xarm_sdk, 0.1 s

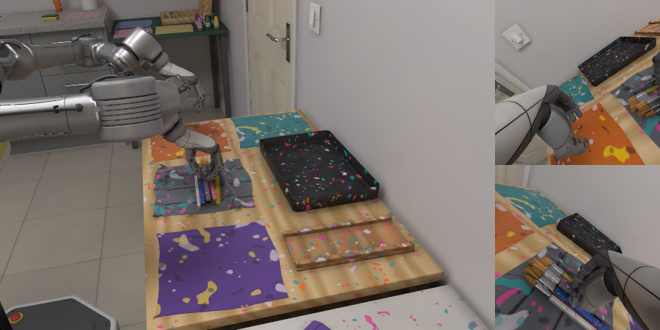R 609 -1 836, 0 0 -100, 100 1 0, 8, tips 17 38 135, 25 64 136, 7 63 136, -11 57 130. L 596 243 933, 0 -5 -100, -100 0 0, 40, tips 14 -23 134, 25 -79 135, 6 -79 135, -11 -79 131. Base. Camera 524 -1008 1427, 17 85 -49, 97 -22 -4
right.set_servo_cartesian([608.7, -1.1, 836.3, 179.9, 0.0, 90.5])
right.set_gripper_position(69)
right.move_thumb(16.5, 38.5, 134.7)
right.move_index(25.0, 63.6, 136.1)
right.move_middle(6.7, 62.5, 135.5)
right.move_ring(-11.1, 57.3, 130.5)
left.set_servo_cartesian([596.2, 243.5, 932.6, -179.9, -2.8, -89.7])
left.set_gripper_position(326)
left.move_thumb(14.0, -22.9, 134.0)
left.move_index(24.7, -78.8, 135.3)
left.move_middle(6.5, -78.8, 135.2)
left.move_ring(-11.4, -79.5, 131.4)
base.move(0.0, 0.0, 0.0)

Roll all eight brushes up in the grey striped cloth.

right.set_servo_cartesian([608.5, -1.2, 837.0, 179.9, 0.0, 90.3])
right.set_gripper_position(77)
right.move_thumb(16.6, 38.1, 134.6)
right.move_index(25.1, 64.3, 135.9)
right.move_middle(6.7, 63.3, 135.4)
right.move_ring(-11.1, 57.9, 131.1)
left.set_gripper_position(327)
left.move_thumb(14.3, -23.3, 134.0)
left.move_index(24.7, -78.9, 135.3)
left.move_middle(6.5, -78.2, 135.3)
left.move_ring(-11.4, -79.7, 131.5)
base.move(-0.1, 0.0, 0.0)
